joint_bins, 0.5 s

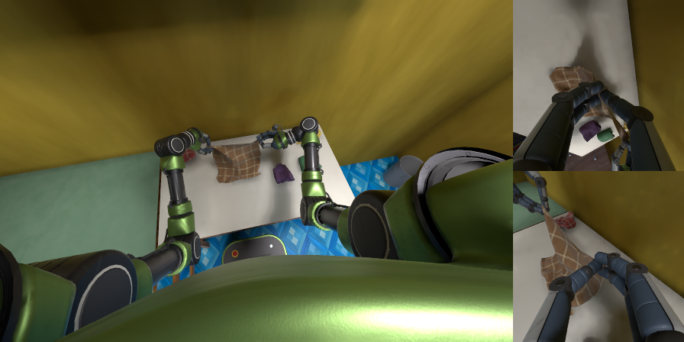R joints 13 13 90 70 -113 23, 594 -128 181, 53 69 -48, 80 -59 4, 0, tips 0 -3 146, 12 3 147, -12 4 147. L joints -1 7 111 31 -66 157, 593 122 182, 23 -27 -94, 84 -43 33, 0, tips 0 8 146, 12 -1 147, -12 -3 148. Torso joints 647. Base. Head -11 63. Camera 96 -12 853, 44 -9 -89, -19 -98 0

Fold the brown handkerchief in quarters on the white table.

121 146 88 96 136 98 0 128 128 128 128 128 128 128 128 128 128 137 90 135 150 111 0 128 128 128 128 128 128 128 128 128 128 128 128 128 128 128
